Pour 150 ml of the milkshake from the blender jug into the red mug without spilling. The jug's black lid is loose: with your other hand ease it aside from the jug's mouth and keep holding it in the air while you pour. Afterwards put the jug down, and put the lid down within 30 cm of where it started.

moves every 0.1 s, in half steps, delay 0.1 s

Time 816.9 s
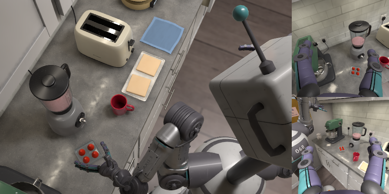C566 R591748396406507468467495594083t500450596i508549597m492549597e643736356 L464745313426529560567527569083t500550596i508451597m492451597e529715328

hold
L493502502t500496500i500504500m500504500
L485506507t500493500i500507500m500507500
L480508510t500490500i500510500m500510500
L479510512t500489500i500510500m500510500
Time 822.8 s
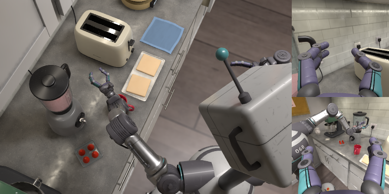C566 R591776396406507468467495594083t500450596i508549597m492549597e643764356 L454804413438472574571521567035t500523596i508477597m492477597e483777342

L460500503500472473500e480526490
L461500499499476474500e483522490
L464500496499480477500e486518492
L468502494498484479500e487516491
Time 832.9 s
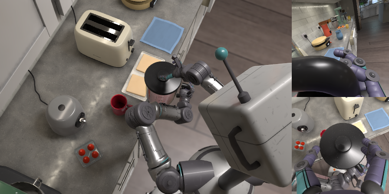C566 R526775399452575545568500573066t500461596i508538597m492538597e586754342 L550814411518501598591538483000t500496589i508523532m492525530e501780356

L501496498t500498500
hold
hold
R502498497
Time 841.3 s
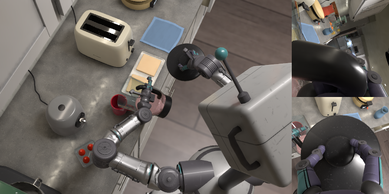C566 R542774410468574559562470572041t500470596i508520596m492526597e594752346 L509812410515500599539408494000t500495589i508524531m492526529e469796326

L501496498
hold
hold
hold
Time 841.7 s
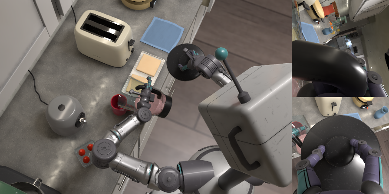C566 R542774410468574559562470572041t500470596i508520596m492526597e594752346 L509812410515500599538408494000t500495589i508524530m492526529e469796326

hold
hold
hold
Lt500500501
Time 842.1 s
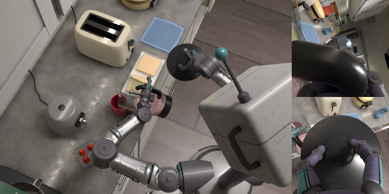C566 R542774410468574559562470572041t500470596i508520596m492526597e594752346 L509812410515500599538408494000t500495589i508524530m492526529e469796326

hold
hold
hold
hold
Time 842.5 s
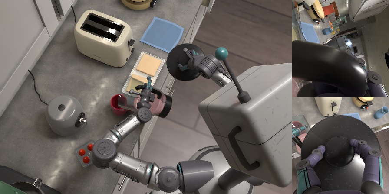C566 R542774410468574559562470572041t500470596i508520596m492526597e594752346 L509812410515500599538408494000t500496591i508524530m492526529e469796326

Lt500500499
hold
hold
hold
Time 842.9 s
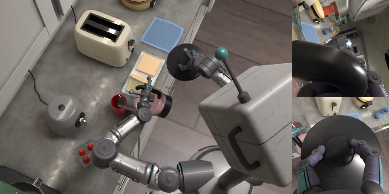C566 R542774410468574559562470572041t500470596i508520596m492526597e594752346 L509812410515500599538408494000t500496590i508524530m492526529e469796326

hold
hold
L497496500496498495500
L494496501496496492500
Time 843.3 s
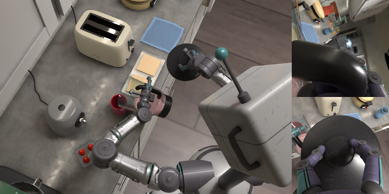C566 R542774410468574559562470572041t500470596i508520596m492526597e594752346 L508811410515500599537407494000t500496590i508524530m492526529e469796326

L493496502494494491500
L490496503492494487500
L486496505493492482500i500468483
L484496505494490481500
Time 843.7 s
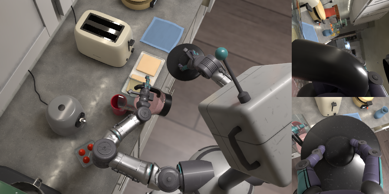C566 R542774410468574559562470572041t500470596i508520596m492526597e594752346 L506811411510501599529404497000t500496590i508525530m492526529e469796326

L484496505493490480500
L485494504493490480500
L485494504493492480500t500499500
Rm500481495 L484496501493496480500
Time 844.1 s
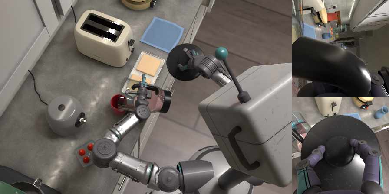C566 R542774410468574559562470572041t500470596i508520596m492526597e594752346 L502811412504502600516401501000t500496590i508525530m492526529e469796326

L483498500494498481500
L484498501494498481500
L486498499495500479500
L487500498494500481500
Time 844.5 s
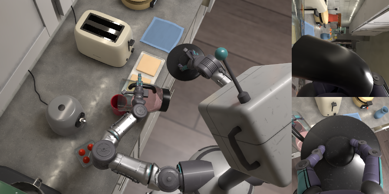C566 R542774410468574559562470572041t500470596i508520596m492526597e594752346 L499811413503503600503400503000t500496590i508525529m492526529e468797324

L488498499495500484500
L493496500497500488500
hold
Lt500498499
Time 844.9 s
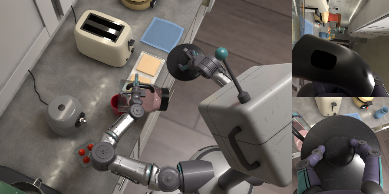C566 R542774410468574559562470572041t500470596i508520596m492526597e594752346 L497812413503503600497400503000t500496590i508525529m492526529e468797323

L501498498
hold
hold
hold
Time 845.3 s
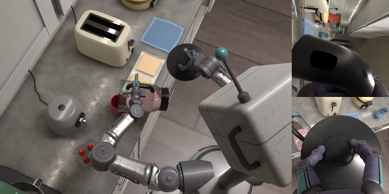C566 R542774410468574559562470572041t500470596i508520596m492526597e594752346 L497812413503503600497400503000t500496590i508525529m492526529e468797323

hold
hold
hold
hold
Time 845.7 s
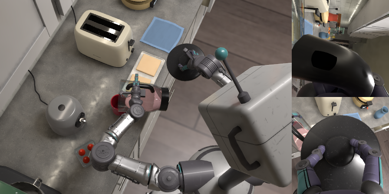C566 R542774410468574559562470572041t500470596i508520596m492526597e594752346 L497812413503503600497400503000t500496590i508525529m492526529e468797324

hold
hold
hold
hold
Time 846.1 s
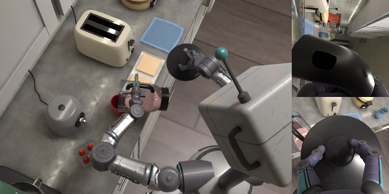C566 R542774410468574559562470572041t500470596i508520596m492526597e594752346 L497812413503503600497400503000t500496590i508525529m492526529e468797324

hold
hold
hold
hold
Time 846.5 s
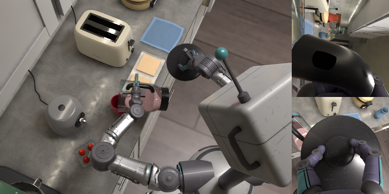C566 R542774410468574559562470572041t500470596i508520596m492526597e594752346 L497812413503503600497400503000t500496590i508525529m492526529e468797324

L500496497496500492500t500498499
L500496497495502489500
L498498499498504486500
L497498498497506483500
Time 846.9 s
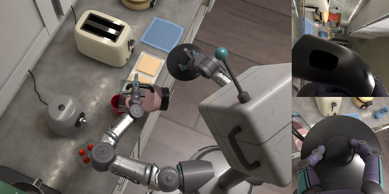C566 R542774410468574559562470572041t500470596i508520596m492526597e594752346 L497812413505502600492400503000t500496590i508525529m492526529e468798323

L494496498497504483500
L494496498497504483500
L494494498496502485500
L493492500495500486500
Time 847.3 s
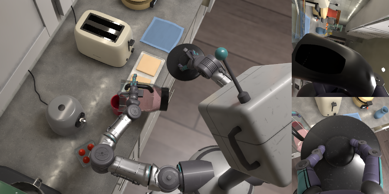C566 R542774410468574559562470572041t500470596i508520596m492526597e594752346 L495811413508501600483401502000t500496590i508525529m492526529e467799322

hold
hold
L501498498496500495500
Lt500499499
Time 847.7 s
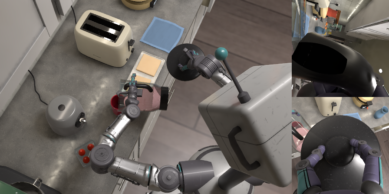C566 R542774410468574559562470572041t500470596i508520596m492526597e594752346 L495811413508501600481402503000t500496590i508525529m492526529e467799321

hold
hold
hold
hold
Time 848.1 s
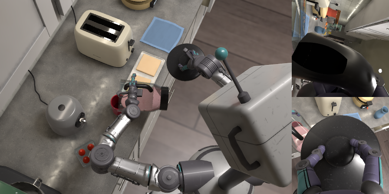C566 R542774410468574559562470572041t500470596i508520596m492526597e594752346 L495811413508501600481402503000t500496589i508525529m492526529e467799321

L500498497
hold
L500498500
hold
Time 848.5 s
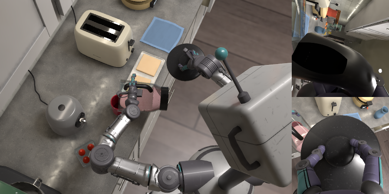C566 R542774410468574559562470572041t500470596i508520596m492526597e594752346 L495811413508501600481402503000t500496589i508525529m492526529e467799321

Lt500499500
hold
hold
hold
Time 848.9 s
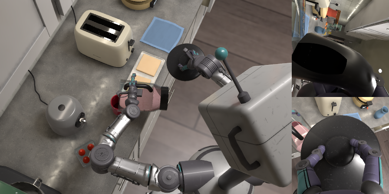C566 R542774410468574559562470572041t500470596i508520596m492526597e594752346 L495811413508501600481402503000t500496590i508525529m492526529e467799322

hold
hold
L500496497496500495500
L497496498496500492500
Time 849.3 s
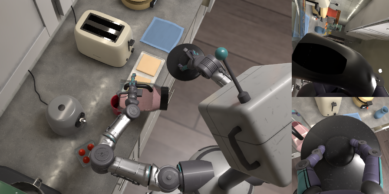C566 R542774410468574559562470572041t500470596i508520596m492526597e594752346 L495811413508501600480402503000t500496590i508525529m492526529e467799321

L493496500497502488500
L490494500498502486500
L488494499496502485500
L488494499496500485500
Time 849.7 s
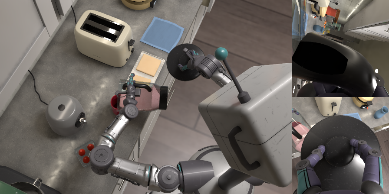C566 R542774410468574559562470572041t500470596i508520596m492526597e594752346 L492811413510500600474404502000t500496590i508525529m492526529e467799320

L488494499496500485500t500498499
L488494499496500485500
L491494499495500486500
L493496500
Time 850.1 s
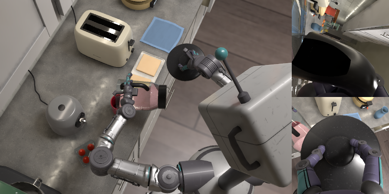C566 R542774410468574559562470572041t500470596i508520596m492526597e594752346 L490810413510499600467406503000t500496590i508525529m492526529e467800320

L496496499496500492500
hold
hold
hold
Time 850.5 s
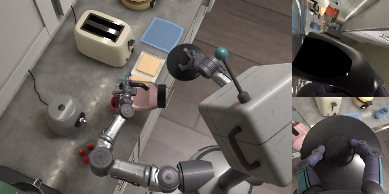C566 R542774410468574559562470572041t500470596i508520596m492526597e594752346 L490810413510499600465406503000t500496590i508525529m492526529e466800319

hold
hold
hold
hold
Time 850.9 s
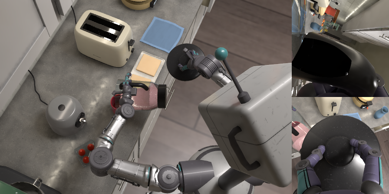C566 R542774410468574559562470572041t500470596i508520596m492526597e594752346 L490810413510499600465406503000t500496590i508525529m492526529e466800319

hold
hold
hold
hold
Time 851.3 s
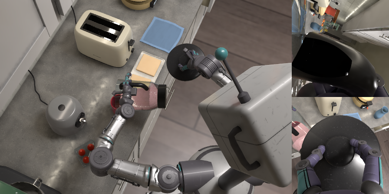C566 R542774410468574559562470572041t500470596i508520596m492526597e594752346 L490810413510499600465406503000t500496590i508525529m492526529e466800319

hold
hold
hold
hold
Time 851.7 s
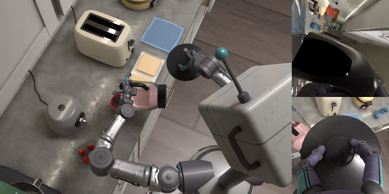C566 R542774410468574559562470572041t500470596i508520596m492526597e594752346 L490810413510499600465406503000t500496590i508525529m492526529e466800319

hold
hold
hold
hold
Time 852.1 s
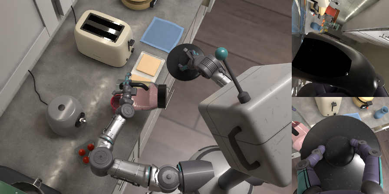C566 R542774410468574559562470572041t500470596i508520596m492526597e594752346 L490810413510499600465406503000t500496590i508525529m492526529e466800319

hold
hold
hold
hold
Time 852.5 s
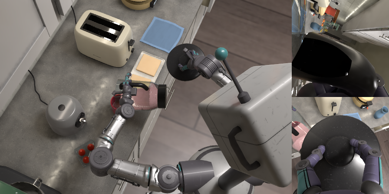C566 R542774410468574559562470572041t500470596i508520596m492526597e594752346 L490810413510499600465406503000t500496590i508525529m492526529e466800319

hold
hold
hold
hold
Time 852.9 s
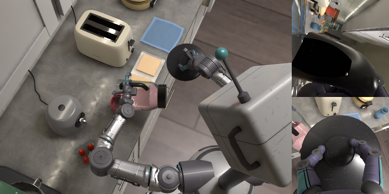C566 R542774410468574559562470572041t500470596i508520596m492526597e594752346 L490810413510499600465406503000t500496590i508525529m492526529e466800319

hold
hold
hold
hold
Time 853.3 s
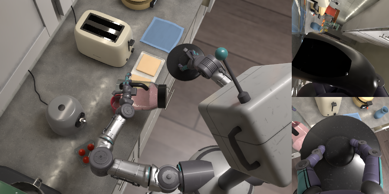C566 R542774410468574559562470572041t500470596i508520596m492526597e594752346 L490810413510499600465406503000t500496590i508525529m492526529e466800319

hold
hold
hold
hold
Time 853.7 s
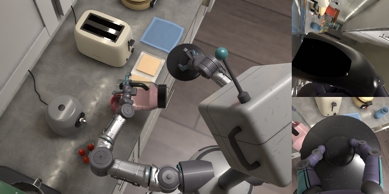C566 R542774410468574559562470572041t500470596i508520596m492526597e594752346 L490810413510499600465406503000t500496590i508525529m492526529e466800319

Lt500498500
hold
hold
hold
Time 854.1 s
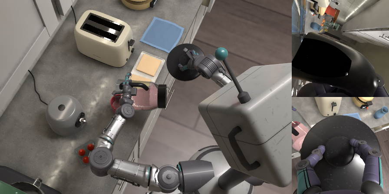C566 R542774410468574559562470572041t500470596i508520596m492526597e594752346 L490810413510499600465406503000t500496590i508525529m492526529e466800319

hold
Lt500497498
hold
hold
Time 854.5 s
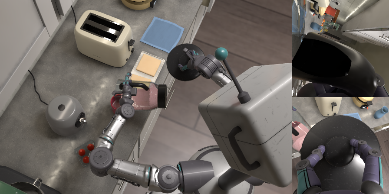C566 R542774410468574559562470572041t500470596i508520596m492526597e594752346 L490810413510499600465406503000t500495590i508525529m492526529e466800319

hold
Lt500498499
hold
hold
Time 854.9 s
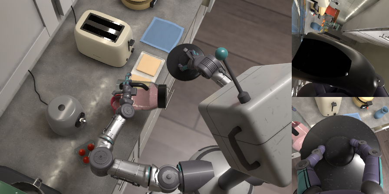C566 R542774410468574559562470572041t500470596i508520596m492526597e594752346 L490810413510499600465406503000t500495590i508525529m492526529e466800319

hold
Lt500499499
hold
L498498499
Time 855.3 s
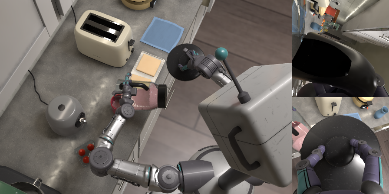C566 R542774410468574559562470572041t500470596i508520596m492526597e594752346 L490810413510499600465406503000t500495589i508525529m492526529e466800319

L497496500495500494500
L496496499496500492500
L497498498496500492500
L497498498
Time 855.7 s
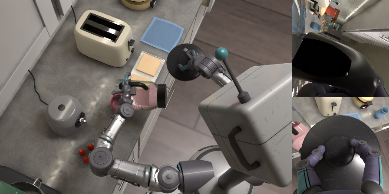C566 R542774410468574559562470572041t500470596i508520596m492526597e594752346 L489810413510500600464407503000t500496589i508525529m492526529e466800319

hold
hold
hold
hold
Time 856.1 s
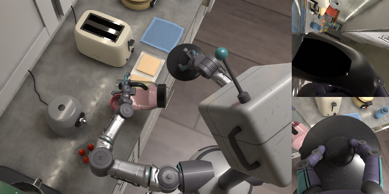C566 R542774410468574559562470572041t500470596i508520596m492526597e594752346 L489810413510500600463407503000t500496589i508525529m492526529e466799319

hold
hold
Lt500499500
hold
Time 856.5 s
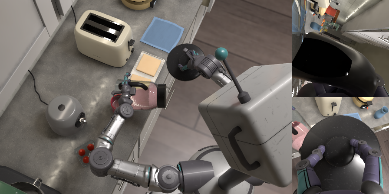C566 R542774410468574559562470572041t500470596i508520596m492526597e594752346 L489810413510500600463407503000t500496589i508525529m492526529e466799319

hold
hold
hold
hold
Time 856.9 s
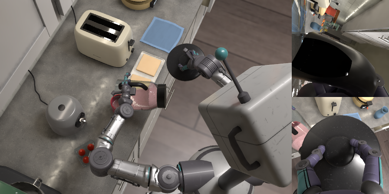C566 R542774410468574559562470572041t500470596i508520596m492526597e594752346 L489810413510500600463407503000t500496590i508525529m492526529e466799319

hold
hold
hold
hold
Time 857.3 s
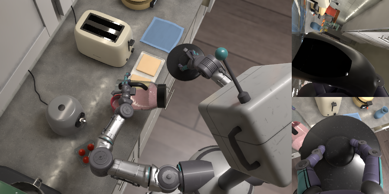C566 R542774410468574559562470572041t500470596i508520596m492526597e594752346 L489810413510500600463407503000t500496590i508525529m492526529e466799319

Lt500498499
hold
hold
hold
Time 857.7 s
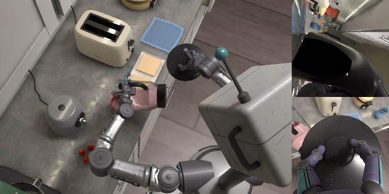C566 R542774410468574559562470572041t500470596i508520596m492526597e594752346 L489810413510500600463407503000t500496590i508525529m492526529e466799319

hold
hold
hold
hold
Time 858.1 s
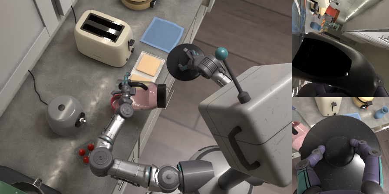C566 R542774410468574559562470572041t500470596i508520596m492526597e594752346 L489810413510500600463407503000t500496590i508525529m492526529e466799319

hold
hold
hold
hold
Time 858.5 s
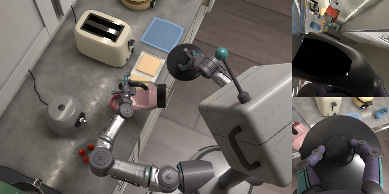C566 R542774410468574559562470572041t500470596i508520596m492526597e594752346 L489810413510500600463407503000t500496590i508525529m492526529e466799319

hold
hold
L497498500498500493500
L496496499497500490500
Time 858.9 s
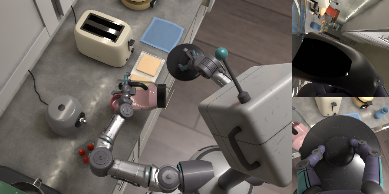C566 R542774410468574559562470572041t500470596i508520596m492526597e594752346 L488810414510499600463407503000t500496590i508525529m492526529e466800319

hold
L498498499
hold
hold
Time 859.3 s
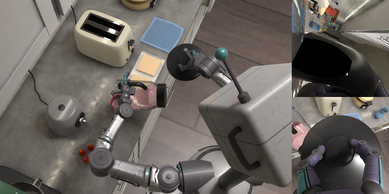C566 R542774410468574559562470572041t500470596i508520596m492526597e594752346 L488810414510499600461408503000t500496590i508525529m492526529e466800319

hold
hold
hold
hold
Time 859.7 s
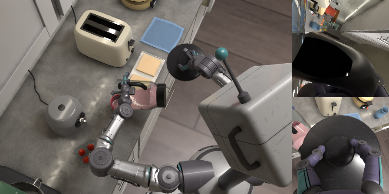C566 R542774410468574559562470572041t500470596i508520596m492526597e594752346 L488810414510499600461408503000t500496590i508525529m492526529e466800319

hold
Lt500498498
L501498498497500498500
L507500498497500500500
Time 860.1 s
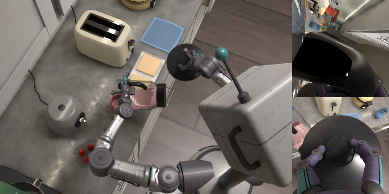C566 R542774410468574559562470572041t500470596i508520596m492526597e594752346 L488810414510499600462408503000t500495589i508525529m492526529e466800319

L514502498497500508500
L521504495497500515500t500499500
L528506496497500520500
Ri500488497m500481494 L535508496500500527500
